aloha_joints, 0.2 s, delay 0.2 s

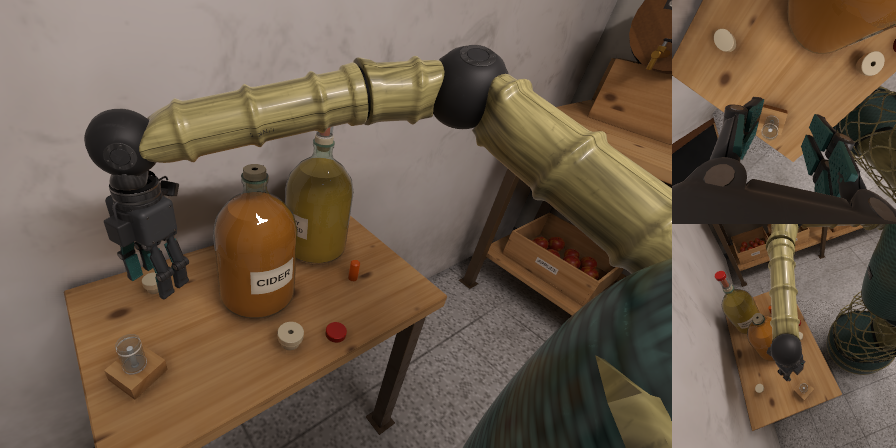R joints 107 -14 79 81 109 79 -43, 566 412 201, 0 -1 -100, -71 -71 1, 62. Torso joints 471. Camera 51 296 656, 77 -28 -57, -27 -96 10
[1.873, -0.250, 1.379, 1.413, 1.908, 1.377, -0.754, 0.55, 0.471]

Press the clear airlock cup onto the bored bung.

[1.826, -0.369, 1.333, 1.349, 1.883, 1.319, -0.706, 0.55, 0.470]
